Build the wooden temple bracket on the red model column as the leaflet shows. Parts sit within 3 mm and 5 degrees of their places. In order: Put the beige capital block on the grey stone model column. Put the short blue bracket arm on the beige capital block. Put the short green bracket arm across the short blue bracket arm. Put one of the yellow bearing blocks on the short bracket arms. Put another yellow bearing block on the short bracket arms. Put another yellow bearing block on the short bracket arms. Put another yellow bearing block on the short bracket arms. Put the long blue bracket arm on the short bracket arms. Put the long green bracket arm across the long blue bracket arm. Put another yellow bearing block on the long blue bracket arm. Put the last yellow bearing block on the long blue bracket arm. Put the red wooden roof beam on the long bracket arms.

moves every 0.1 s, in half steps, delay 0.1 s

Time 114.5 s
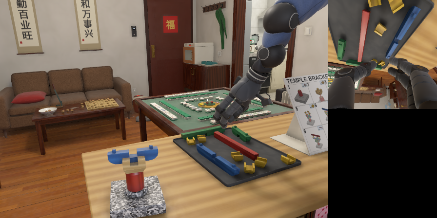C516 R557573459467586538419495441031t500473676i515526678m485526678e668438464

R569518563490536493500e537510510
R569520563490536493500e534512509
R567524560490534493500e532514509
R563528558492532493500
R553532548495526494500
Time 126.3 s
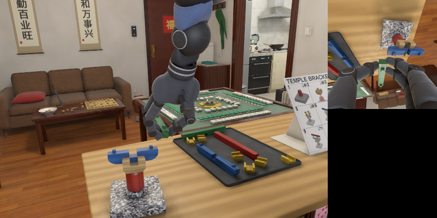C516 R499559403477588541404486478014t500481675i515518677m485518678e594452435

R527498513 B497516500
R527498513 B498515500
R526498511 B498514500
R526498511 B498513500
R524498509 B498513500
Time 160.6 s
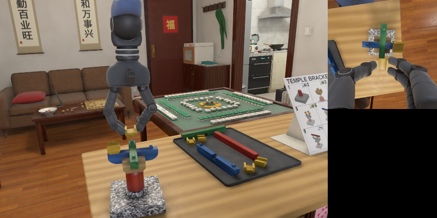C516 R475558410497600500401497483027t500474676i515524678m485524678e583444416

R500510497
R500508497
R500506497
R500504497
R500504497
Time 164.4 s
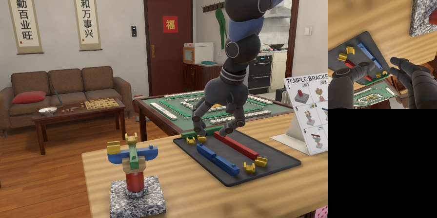C516 R539569421488592537402482511039t500469676i515530678m485530678e631433430

R579538519464514489500e605566534
R577540517467514489500e593558526
R575544517473512490500e579552519
R568548515478510494500e569546513
R554548510488508497500
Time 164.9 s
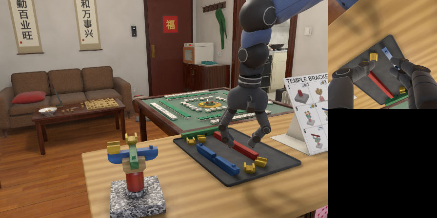C516 R560581426499599511404496526039t500469676i515530678m485530678e655447436

R539544506496506498500
R524536502
R510528500
R500514497
hold
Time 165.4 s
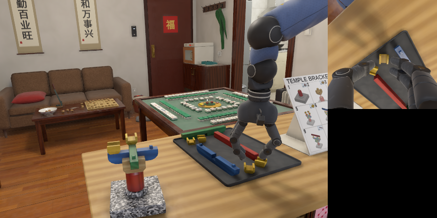C516 R567591427500600509404497529039t500469676i515530678m485530678e660454438

hold
hold
hold
R499498498
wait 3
R497502500502500499500
R497506500506500498500
R497510502509498498500
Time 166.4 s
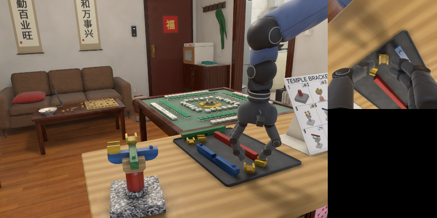C516 R566591427500599510404497529039t500469676i515530678m485530678e658454438

R498510501510498497500
R498510501510500497500
R497510500510500497500
R497510500509498496500e473498500
R498510501509498496500
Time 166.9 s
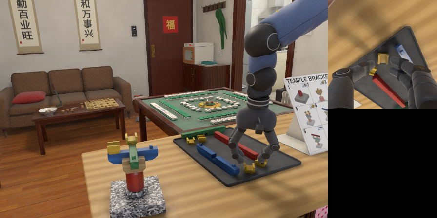C516 R566595428502598519404497527039t500469676i515530678m485530678e652455438

R497510500510500497500
R499512498510500497500
R499514498508500497500
R499516498506500498500
R499516498
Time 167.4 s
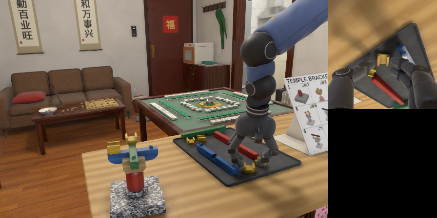C516 R566599429505596526404497526039t500469676i515530678m485530678e645457438

R499514498
R498508494
R497500490
R498498487
R496498488
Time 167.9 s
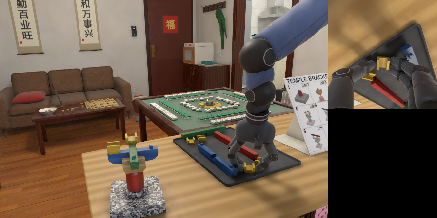C516 R566601428505596527404497527039t500469676i515530678m485530678e644458439

R497498492i500501501
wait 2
Ri500499500m500499500
Rt500503499i500497499m500497499
Rt500507499i500494499m500494499
Rt500511497i500491498m500491498
Rt500510497i500492498m500492498
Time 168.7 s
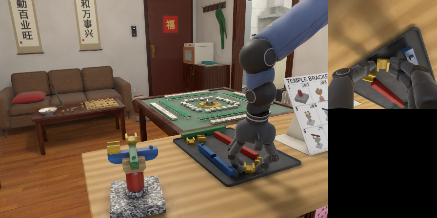C516 R565601427505596527404497526034t500471676i515528678m485528678e643458439

Rt500507498
Ri500494499m500494499
R499494498t500507499
R498482497i500494499m500494499
R496470498t500508498i500493498m500493498
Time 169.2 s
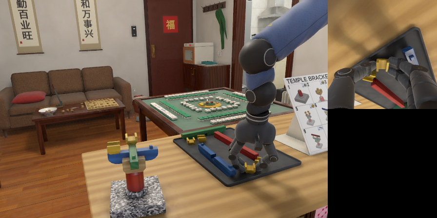C516 R566601427505596527404497526028t500474675i515525678m485525677e643458438

R492458496500498500500t500509497i500492498m500492498e506472495
R486452491e500464493
R477452485501498502500t500510497
R469454481503494500500i500492498m500492498
R458456476507492502500
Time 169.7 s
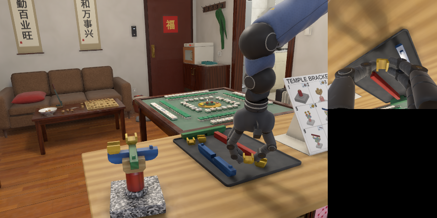C516 R562591426503596528403496525027t500475676i515524678m485525678e643450437

R446456470509490506500
R434458464513486508500e448474486
R425460459517484510500e435472483
R418462453518482511500e429476481
R414462451518482514500e429480478
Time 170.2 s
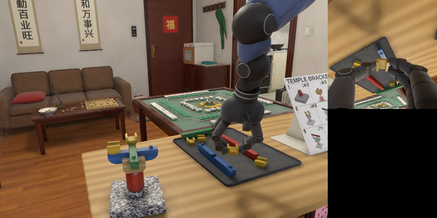C516 R544578417493592539401487511027t500475676i515524678m485525678e624441431

R414462454514482512500e433482477
R414464454509482508500e438486476
R414464454504484502500e441486477
R411464454498486497500e445488476
R410462455491488492500e448488476
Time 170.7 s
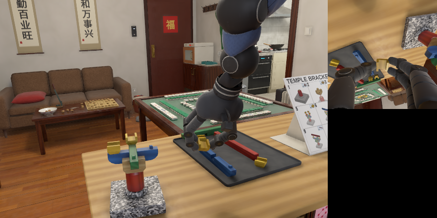C516 R521569405480588544402481494027t500475676i515524678m485524678e605435424

R411462456488488487500e447490475
R409460458485488483500e441492471
R408464456484490482500e431472454
R411466456487492485500e425456439
R412470455489492488500e428474443
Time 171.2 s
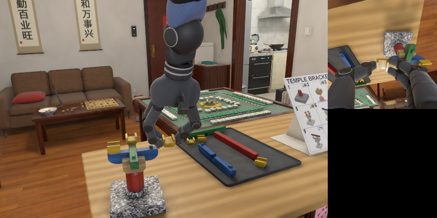C516 R496559393490595531401494486027t500475676i515524678m485524678e586428411

R424482461494492495500e442498461
R443494473e455510473
R464504482498498501500
R482512489
R494508495
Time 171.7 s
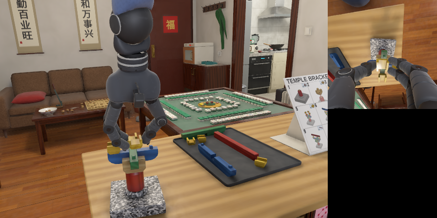C516 R480557385493596526402498482027t500475676i515524678m485525678e575429404

hold
hold
hold
hold
R502498499
hold
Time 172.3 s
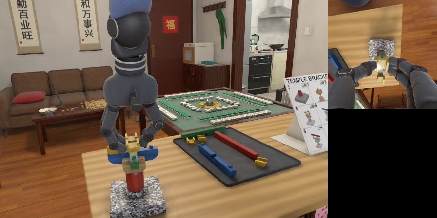C516 R480558385492596526402497482027t500475676i515524678m485524678e574429404

R502498499
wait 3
R502502499
R502508499500502500500
R500510497
R499508498
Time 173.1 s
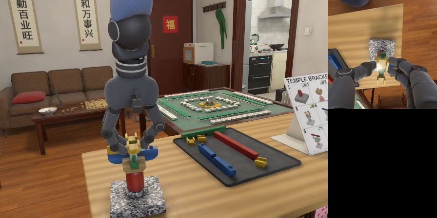C516 R480560385492596526402497483027t500475676i515524678m485524678e574431404

R499506498
R500506497
R502506499
R502504499
R502504499
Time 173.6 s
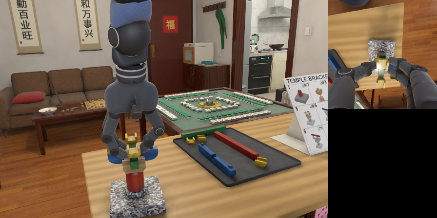C516 R480562385492596526402497483027t500475676i515524678m485525678e574432404

R500506497
R500506497
R502504499
hold
hold
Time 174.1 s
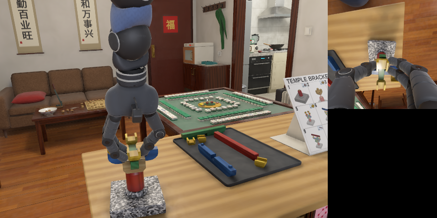C516 R480564385492596526402497483027t500475676i515524678m485525678e573433405

Rt500509497m500493498
Rt500504499i500497499m500497499
Rt500499500i500501500m500501500
Rt500498500i500502500m500502500
Rt500498500i500502500m500502500
hold
Rt500499500i500501500m500501500
R500488497500498500500t500498500i500503500m500503500
R500472497t500497500
R504458499i500503500e512474496
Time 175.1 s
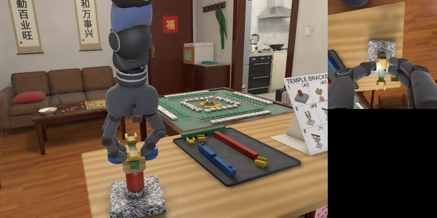C516 R480563385492596526402497482033t500472676i515527678m485528678e574433405

R508452501e518468497
R524456509501498502500t500499500
R543464521501494502500
R564476530505490504500
R579488536509486508500e588480542
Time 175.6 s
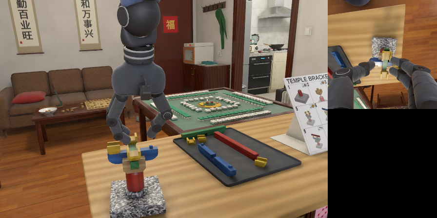C516 R485553388491596527402496480039t500469676i515530678m485530678e582425406

R590498541512480513500e604482547
R595506542515478514500e610492548
R595514542517478513500e608500545
R594520543517480510500
R592524544514480505500
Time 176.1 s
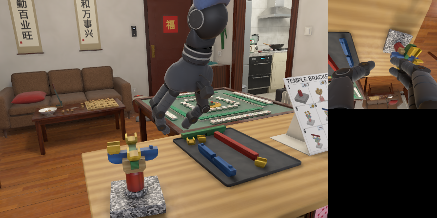C516 R511554401473589536409489459039t500469676i515530678m485530678e614421420

R592530544512480499500e604526540
R589534544508480494500e602528534
R588536542506480491500e605532532
R588536542503480490500e610536528
R586534543503480490500e615538525
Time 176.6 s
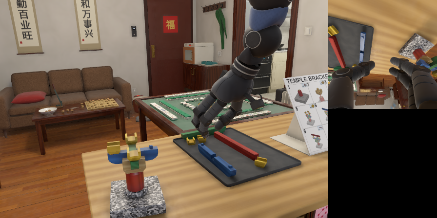C516 R534562412468587537418494443039t500469676i515530678m485530678e637427428

R588536545498480487500e621542520
R588536545492480486500e622538510
R585536544487478485500e621536503
R585536544485478486500e613540499
R581540542486480488500e602540497
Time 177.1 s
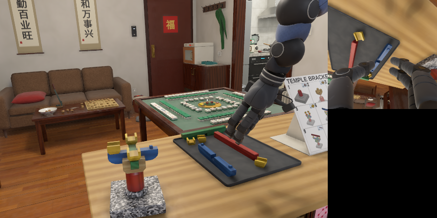C516 R561574426473593525432500426039t500469676i515530678m485530678e675438432

R573544538488482491500e586542496
R561548532491486494500e579562499
R548546524496490498500e573576501
R531540515499494498500e547562503
R515532507e515536504
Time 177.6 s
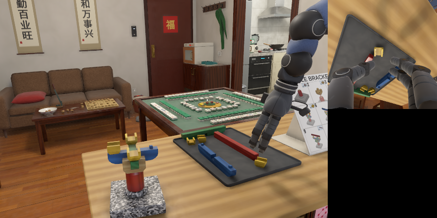C516 R578587434475596513443497418039t500469676i515530678m485530678e694453431

R503518500
R500506497
R500498497
hold
hold
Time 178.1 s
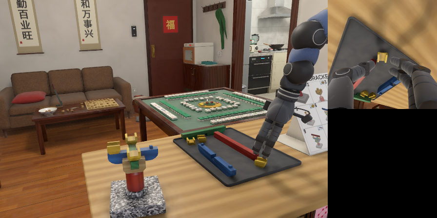C516 R579591435476596513443497418039t500469676i515530678m485530678e694454432

hold
hold
R495496496
hold
hold
hold
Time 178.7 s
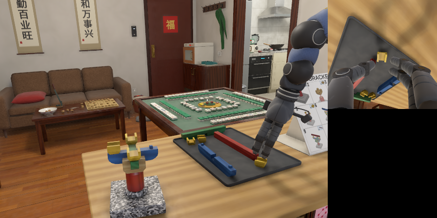C516 R579590435476596513443497418039t500469676i515530678m485530678e693454432

R499502498498502497500t500498500i500502500m500502500
R497508500496502495500
R494512502496500491500
R494514502493500488500
R494516502491502487500
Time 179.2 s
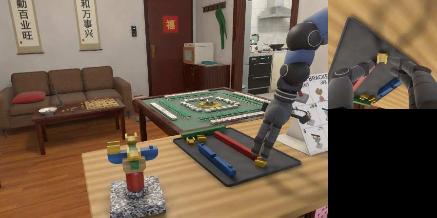C516 R578593436480598510443497418042t500467676i515532678m485532678e687454434

R496518501491502487500
R497518500491502487500
R497520500494502489500t500503500i500496500m500496500
R499520498t500504500i500495500m500495500
R499516498499500498500
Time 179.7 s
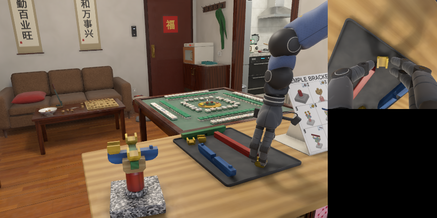C516 R578598436490599503441497419042t500467676i515532678m485531678e678456436

Rt500504501i500496500m500496500
R498500497t500501500i500499500m500499500
Rt500505499i500496499m500496499
Rt500505500i500495500m500496500
Rt500504500
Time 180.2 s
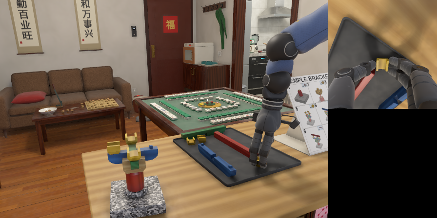C516 R578601436491600503441497419032t500472676i515526678m485526678e677458437

Rt500501500i500499500m500499500
Rt500505498i500496499m500496499
R500498497t500510496i500493497m500493497
R500496497t500511496i500492497m500492497
R499482498t500511496i500491497m500491497e500488497
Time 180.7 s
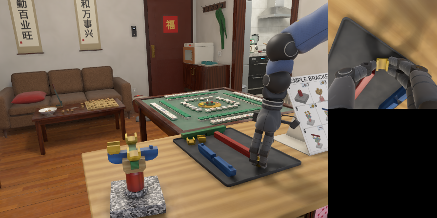C516 R578601436491600503441497419028t500474676i515525678m485524678e677458436

R498466497t500511497
R491454494
R486452491
R474452489503494500500
R464452485505490504500e484472495
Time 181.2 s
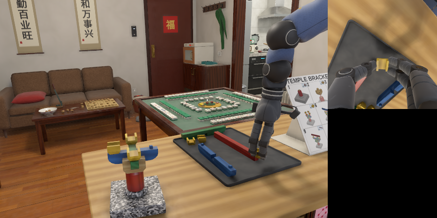C516 R576591435491600503441497419027t500475676i515524678m485524677e678452435

R453456477510488507500e482474496
R445456473516486511500e483482497
R439458471519484516500e489486498
R433464467521482519500e490492500
R433468467523482521500e494502502
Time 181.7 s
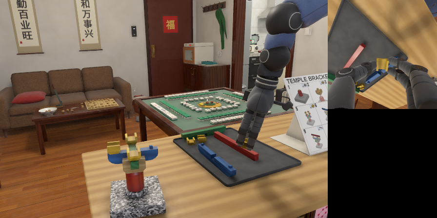C516 R560579428478596516454504411027t500475676i515524678m485524677e671444434

R431470467522482523500e495508504
R424468464521478522500
R417464462517476517500
R413464460510474510500e461502504
R409464460504472502500e443486500
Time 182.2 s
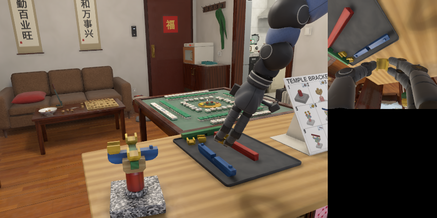C516 R540571420460588525470513405027t500475676i515524678m485524677e665444435

R411464464496472491500e422470493
R413464467490474483500
R420466469488476477500
R427470472488478474500
R430472472490480473500e390466472
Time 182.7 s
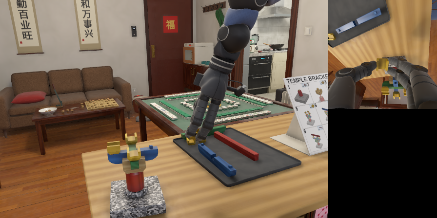C516 R516562411470595508498507400027t500475676i515524678m485524677e636434431

R429470471490480473500e382468465
R421470467490478473500e376476460
R415474466491480477500e374482454
R423484470495486486500
R438494473500492493500
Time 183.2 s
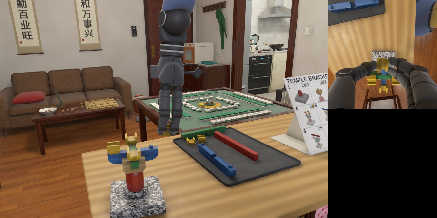C516 R497556403490599496515498401027t500475676i515524678m485524677e609428422

R461504481500496497500
R478512487
R491510494
R496502498501500502500
hold
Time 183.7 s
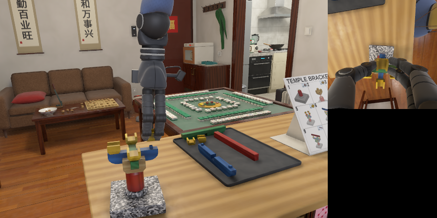C516 R489558400493600495518497402027t500475676i515524678m485524677e596429417

hold
R500498497
hold
R502498499
hold
R500498497
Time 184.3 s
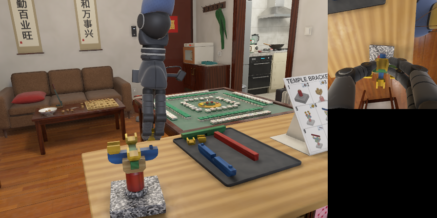C516 R490557400492600496518497402027t500475676i515524678m485524677e597429417

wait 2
R500500497
R500504497
R499508496
R499508496
R499508496
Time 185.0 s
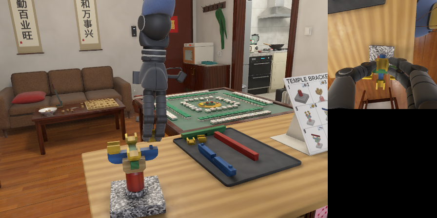C516 R490559400492600496518497402027t500475676i515524678m485524677e597430418

R498508497
R498508497
R499506498
R500506497
R500506497
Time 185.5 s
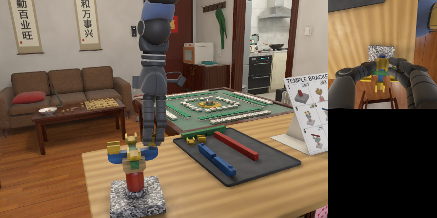C516 R490561400492600496518497402027t500475676i515524678m485524677e596432418

R499506498
R499506498
R499506498500498500500
R499504498
hold
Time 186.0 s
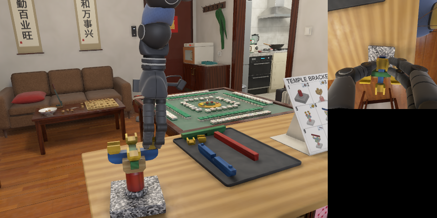C516 R490563400492600496519497402027t500475676i515524678m485524677e596433419

hold
Rt500508498i500494499m500494499
Rt500502500i500498500m500498500
Rt500499500i500501500m500501500
Rt500498500i500502500m500502500
Rt500498500i500503500m500503500
hold
Ri500501500m500501500
Rt500499500
R500496497t500497500i500502500m500502500
R500482497m500503500
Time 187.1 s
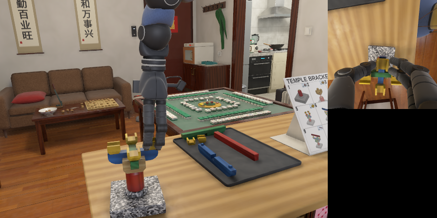C516 R490564400492600496519497402034t500472677i515528678m485527678e596433419

R503468500t500497500i500502500
R509464508e515478497
R517468517500504500500t500501500i500499500m500499500e527480503
R529474526501514504500t500504499i500497499m500497499e546492516
R538482534502522509500t500504500i500496500m500496500e566502529
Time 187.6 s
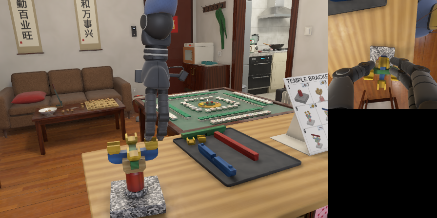C516 R492557402492600496517497402039t500468677i515530678m485530678e600428418

R544488540502528513500t500504499i500497499e581510535
R544494540505530516500t500507498i500494499m500495499e589516536
R542498536507532520500t500502500i500499500m500499500e587520533
R539500533508530521500t500504499i500497499m500497499e583520528
R537504533508530521500t500497502i500502501m500501501
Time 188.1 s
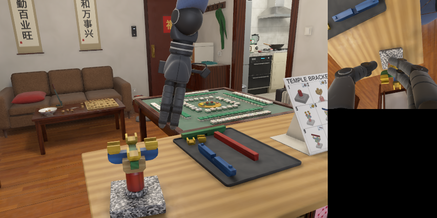C516 R504554414476597505489502401027t500476675i515524677m485525677e626431428

R537510533509532518500t500497501
R535514531509532518500
R535516531509532518500
R537518533509532518500e551526515
R537520533506532515500
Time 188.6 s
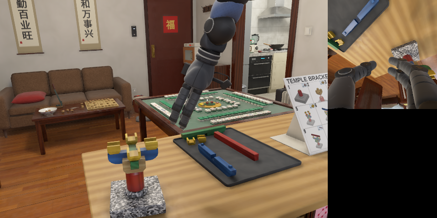C516 R514558424463590522459505409031t500473677i515526678m485526678e642437433

R537524533498534504500
R532526533490534497500
R531528535485534493500
R532530533483532490500e499518506
R533530535483532490500e495514504
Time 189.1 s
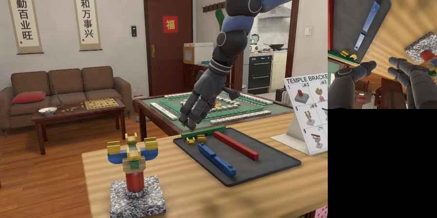C516 R523565433468591527435500424031t500473677i515526678m485526678e645442435

R533532535484534492500e498524507
R533536535486534491500e497532510
R532540536487532492500e497536510
R529544533490532493500e497536510
R530544530494530495500e499536508
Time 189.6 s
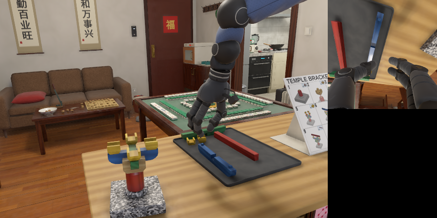C516 R532575443483596520414496448031t500473677i515526678m485526678e645448436

R525546524498524497500e502536509
R519544519500516500500e502538509
R512538509500508500500e500532507
R505530504e498522504
R500514500e497516502
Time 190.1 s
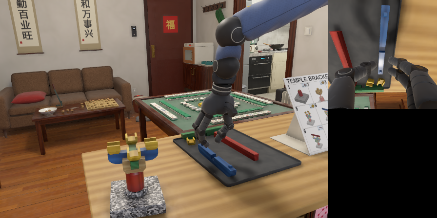C516 R539588450489597519406496466031t500473677i515526678m485526678e645457438

R499502498
hold
hold
R499510498
R498522501
